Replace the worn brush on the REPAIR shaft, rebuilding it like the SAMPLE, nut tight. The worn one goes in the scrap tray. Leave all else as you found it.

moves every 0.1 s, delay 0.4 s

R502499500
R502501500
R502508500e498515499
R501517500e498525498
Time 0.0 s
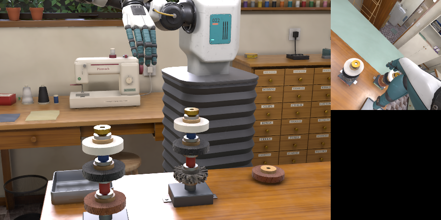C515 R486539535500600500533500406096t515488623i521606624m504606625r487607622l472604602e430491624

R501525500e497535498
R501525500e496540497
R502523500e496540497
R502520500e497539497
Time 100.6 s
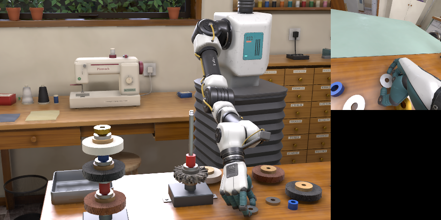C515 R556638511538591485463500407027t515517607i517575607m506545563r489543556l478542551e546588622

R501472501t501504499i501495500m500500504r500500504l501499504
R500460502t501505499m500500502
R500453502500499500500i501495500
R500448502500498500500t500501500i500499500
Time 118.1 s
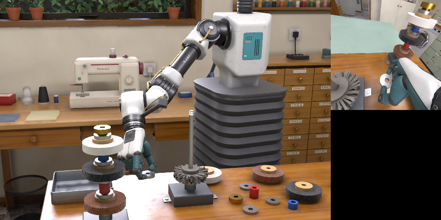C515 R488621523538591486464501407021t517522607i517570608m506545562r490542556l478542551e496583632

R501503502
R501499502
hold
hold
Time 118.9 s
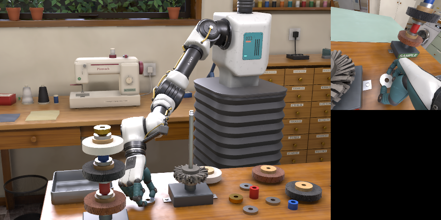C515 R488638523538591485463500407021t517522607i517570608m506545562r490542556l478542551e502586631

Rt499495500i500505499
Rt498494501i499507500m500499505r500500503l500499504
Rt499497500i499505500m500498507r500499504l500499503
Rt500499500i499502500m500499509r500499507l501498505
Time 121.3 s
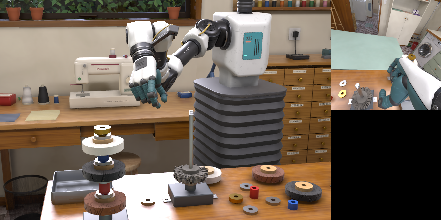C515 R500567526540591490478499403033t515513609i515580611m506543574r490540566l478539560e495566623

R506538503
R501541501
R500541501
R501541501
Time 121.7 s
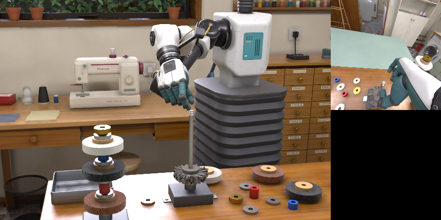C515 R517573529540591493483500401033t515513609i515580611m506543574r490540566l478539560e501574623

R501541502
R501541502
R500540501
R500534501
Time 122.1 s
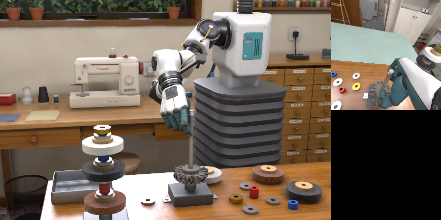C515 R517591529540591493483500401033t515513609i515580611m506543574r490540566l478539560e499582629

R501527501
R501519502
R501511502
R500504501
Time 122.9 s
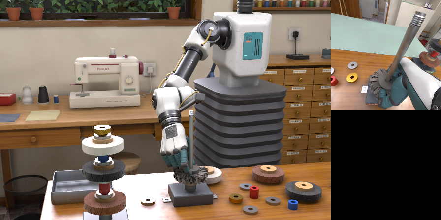C515 R518617529540591493483500401033t515513609i515580610m506543574r490540566l478539560e502591636

Rt501505498
Rt500503499i500502500
Rt500505499i501494498m500500499r500500499l501500499
Rt500510498i502488497m500500497r500500497l501500497
Rt501515496i503484494
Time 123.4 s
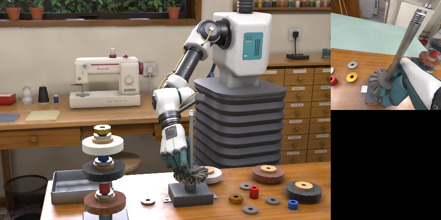C515 R517617529540591493483500401028t516517607i516577608m506543574r490540566l478539560e502591636

Ri502485495m500500497r500500497l501500497
Rt501515496i502484495m500500497r500500497l501500497
Rm500500497
Rm500500497r500500497l500500498
R501496502
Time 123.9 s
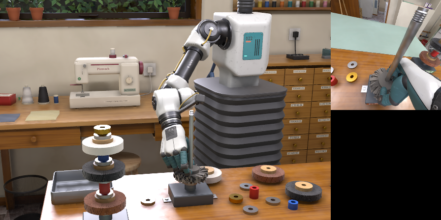C515 R517617529540591493483500401025t516519607i517575607m506543572r490540563l479539557e502591636

R501487502i503484494m500500497r500501497l500501498
R501475501
R501466501m500500497l500501498
R501462501
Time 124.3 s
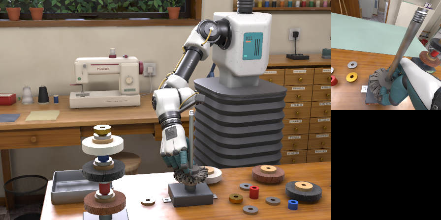C515 R517617529540591493483500401025t517519607i516575608m506543568r490540560l479539554e502591636

R501461501t501515495m500501498r500501499l500501499
R501460501
R501460502
R501460501m500501500r499501499l500501500
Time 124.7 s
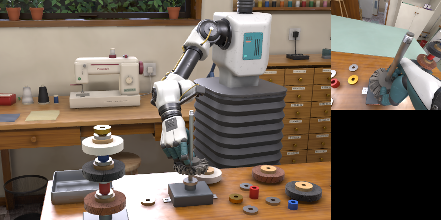C515 R517609529540591493483500401025t517519607i517575608m506543565r490541558l479540552e501589635

R501461501
R501461501
R501461501
R501460501
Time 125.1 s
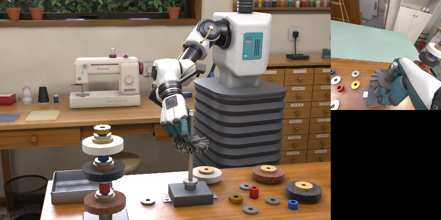C515 R517593529540591493483500401025t517519607i517575608m506544563r490542557l478541551e499584631

R501461502
R499462502
R490465503500503500500
R478471505500506500500
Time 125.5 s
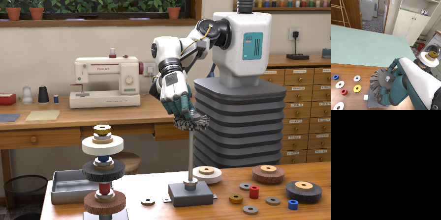C515 R517578529540591493483500401026t517519607i517575608m506545563r490542556l478542551e500577625

R462482507500510500500
R451492509500513500500
R445497510500514500500
R446500510500515500500
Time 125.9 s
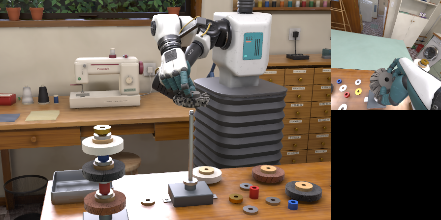C515 R516562529540591492482500402025t517519607i517575608m506545563r490542556l478542551e502570620

R448506509500516500500
R451513509500516500500
R454523508500515500500
R459531508499515501500
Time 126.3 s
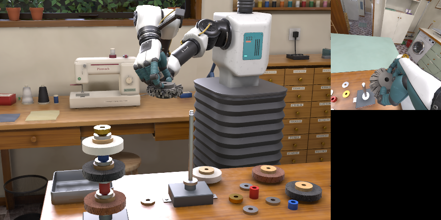C515 R496558532538591486465500406025t517519607i517575608m506545563r490542556l478542551e490565626

R465538507499514501500
R470542507500513500500
R472545506500513500500
R473546505500514500500
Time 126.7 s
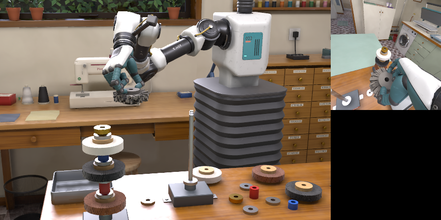C515 R474565535534591478444501417025t517519607i517575608m506545563r490542556l478542551e476560638

R474545505500513501500
R474546506500513501500
R474546506500513500500
R474546506500513500500
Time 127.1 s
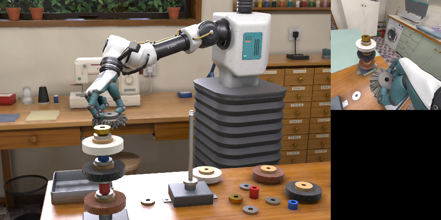C515 R460583536529591471429500430025t517519607i517575608m506545563r490542556l478542551e468556649

R478544505500512501500
R483544504500510501500
R491539503
R498533502500502500500
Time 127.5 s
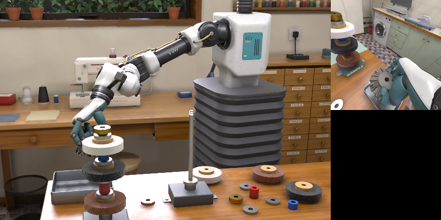C515 R447604538523591466416500445025t517519607i517575608m506545563r490542556l478542551e472567649

R501521501
R502512501
hold
R501498502
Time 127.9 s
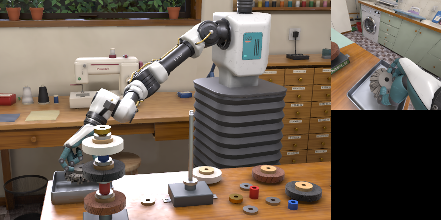C515 R439624539518591464410500457025t517519607i517575608m506545563r490542556l478542551e481579645

R501498502
hold
Rt500511497i501488496
Rt500504499i500496499
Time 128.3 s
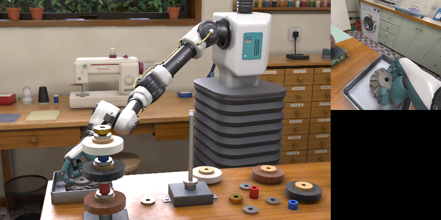C515 R439631539518591463410500457025t517519607i517575608m506545563r490542556l478542551e484582643

Rt499499500i500501500
Rt499497501i500503500
Rt500496503i500505502
Rt500496503
hold
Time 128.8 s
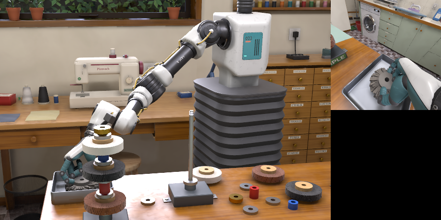C515 R439631539518591463410500457026t517519607i516575608m506545563r490542556l478542551e484582643

Rt499496503
R502498502
R503489502t498496502
R507479502500499500500
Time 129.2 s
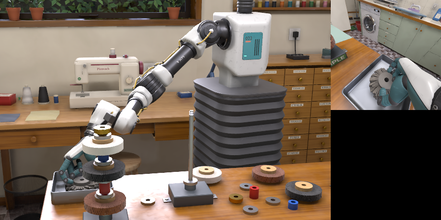C515 R439630539518591463410500457031t517516609i516580609m506545563r490542556l478542551e484581643

R523478505499495501500t499500499i499500501m500499502r500499502l500499501
R541486509500491500500t500501498m500499506r500500504l501498503
R552494511500489500500r500499503l501498506
R553497510500488500500t500501499m500500506r500499506l500500504
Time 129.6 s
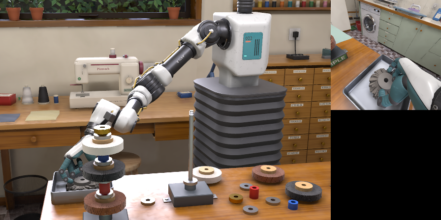C515 R440629539518591463410501457035t516513612i516581610m506545563r490542556l478542551e483581644

R554500511500488500500m500500505l500500502
R553499510500488499500m500500504r500499505l500500502
R554499510500488499500m500500503r500500502
R553499509500488499500r500500502
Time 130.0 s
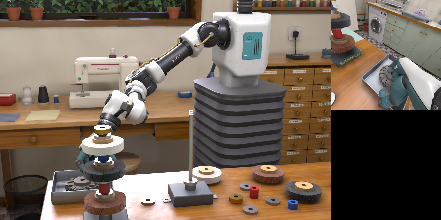C515 R454623542521591465415499448034t516513610i515581611m506544568r490542560l479540554e476578653

R554499510500488500500l501500501
R553499510500488500500
R553499509501489500500
R554499509501489500500l500499501
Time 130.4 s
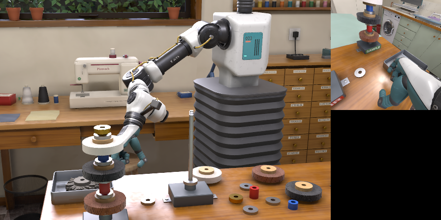C515 R477623546527591469425499434033t515514610i515581611m506544573r490540565l478540558e474579659

R554499509500488499500
R553499509500488499500
R553499509500488500500
R553499509500489500500
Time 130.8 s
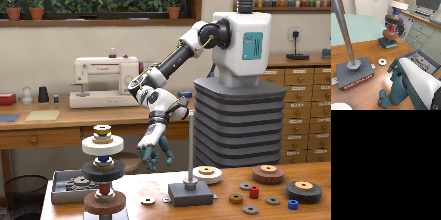C515 R500624551531591474437500422033t515514610i515581611m506544574r490540566l479540559e480589661

R554499509500489500500
R554499509500488500500
R554499509500488500500
R553500509500489500500
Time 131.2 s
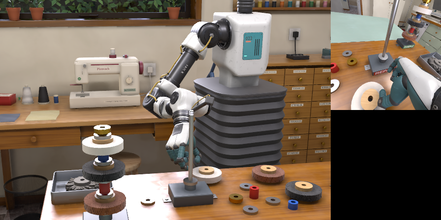C515 R523624555535591480452500412033t515514610i515581611m506544574r490540566l478539559e495602661

R554500510500489500500
R552499510500489500500
R551498509500489499500
R548499509500489499500
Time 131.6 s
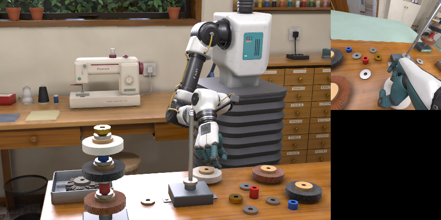C515 R545624559538591487467500406033t515514610i515581611m506544574r490540566l478539559e517612661

R538499507500492500500
R526499505500495500500
R513499503500497500500
hold
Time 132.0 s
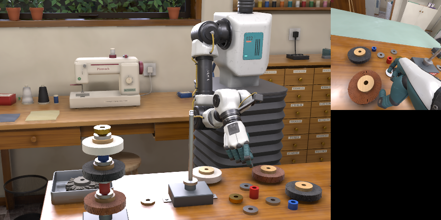C515 R568624563540591493483500401033t515514610i515581611m506544574r490540566l478539559e541615662

hold
R500498501
R501499501
R501504501
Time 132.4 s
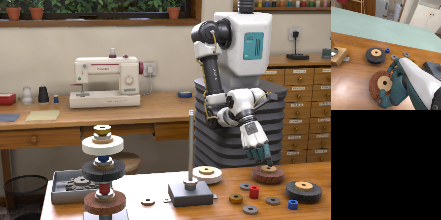C515 R580625565540591497492500400033t515514610i515581611m506544574r490540566l478539559e552615663

R501510500
R501511500
R501509500
R500508501
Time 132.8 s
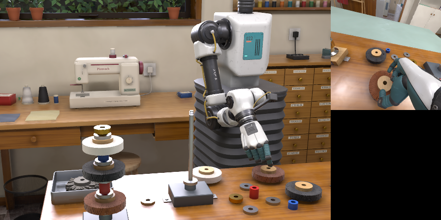C515 R580625565540591497492500400033t515514610i515581611m506544574r490540566l478539559e552615663

R500506501
R501502501
R501501501
Rt501504497i501495497
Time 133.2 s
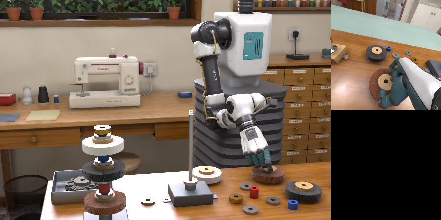C515 R580629565541591497492500400033t515514610i515581611m506544574r490540566l478539559e552615665

hold
Rt500505498
Rt500501499i500501499
Rt500505499i501495498m500500499r500500499l501500499
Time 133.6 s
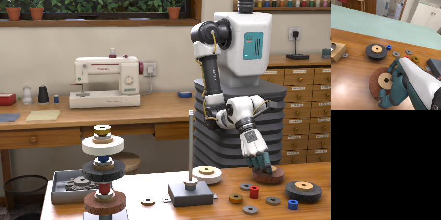C515 R580631565541591497492500400033t516514610i515581611m506544574r490540566l478539559e551615665

Rt500511498i501489496m500500497r500500497l501500497
Rt501515497i502485495
Ri502487496m500500497r500500497l501500497
Rt501516495i502485495m500500497r500500497l501501497
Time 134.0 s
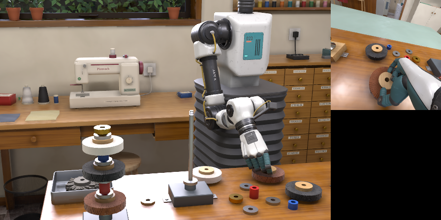C515 R580632565541591497492500400028t516517607i516577608m506544574r490540566l478539559e551615665

Rm500500497
Rm500500497r500500497l500500498
R500496501m500500497l500500498
R500486501m500500497r500501497
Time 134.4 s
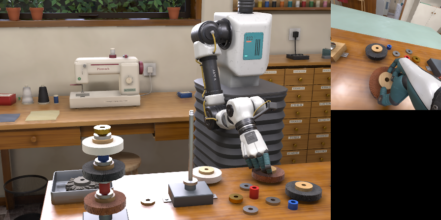C515 R580632565541591497492500400026t516519607i516576607m506544571r490540563l479539556e551615665

R500473501
R499461500m500500497r500501498l500501499
R496455498
R489452495500501500500
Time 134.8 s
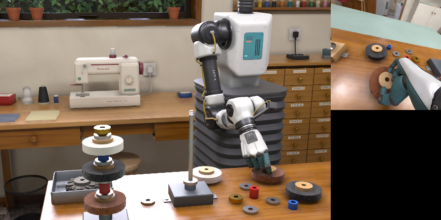C515 R580631565541591497492500400025t517519607i516576607m506544567r490540559l479540553e551615665

R483450491m500501499r500501499l500501499
R480449490500501500500
R479449489500501500500
R479449490500501500500r499501499
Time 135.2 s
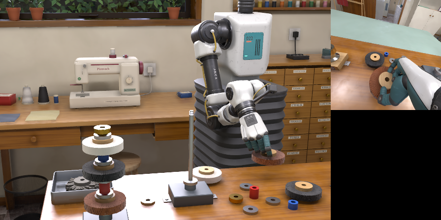C515 R578615564541591497492500400025t517519607i516576607m506544563r490541557l478541552e552613659

R480449490500501500500
R480449490500501500500
R479450489500501500500
R475452487500502500500
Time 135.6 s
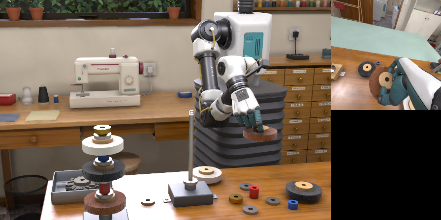C515 R569594559541591496490500401026t517519607i516576607m506545563r490542557l478542551e545607644

R471456485
R465464481499501500500
R460473479499502500500
R456483477
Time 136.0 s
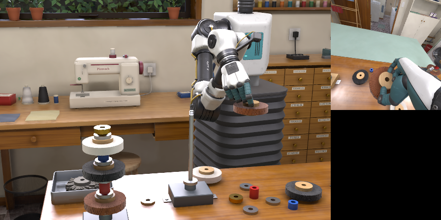C515 R560574554541591495488500401026t517519607i516576607m506545563r490542556l478542551e535596629

R455491476500501500500
R454497475500502500500
R455499476
R461502479
